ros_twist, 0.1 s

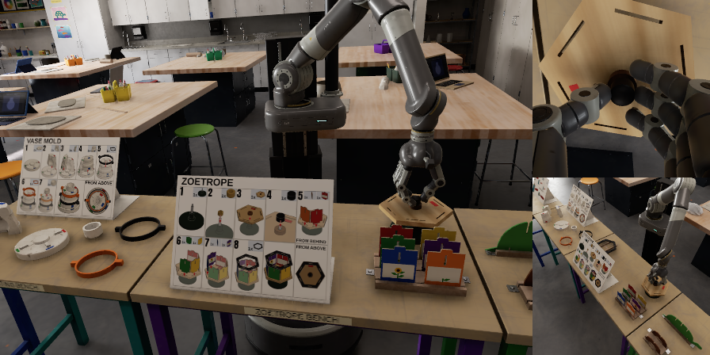R 471 337 128, 0 0 -100, -12 -99 0, 23, tips 0 -23 175, 30 17 177, 0 24 178, -30 17 177. Base. Camera 1516 -49 673, -91 -5 -40, -2 100 -7

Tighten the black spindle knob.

twist: {linear: {x: 0.000, y: 0.009, z: 0.000}, angular: {x: 0.04, y: -0.07, z: -1.14}}
gripper: {position: 0.009}
thumb: {thumb_x: 0.000, thumb_y: 0.000, thumb_z: 0.000}
index: {index_x: 0.000, index_y: 0.000, index_z: 0.000}
middle: {middle_x: 0.000, middle_y: 0.000, middle_z: 0.000}
ring: {ring_x: 0.000, ring_y: 0.000, ring_z: 0.000}
cmd_vel: {linear: {x: 0.000, y: 0.000}, angular: {z: 0.00}}
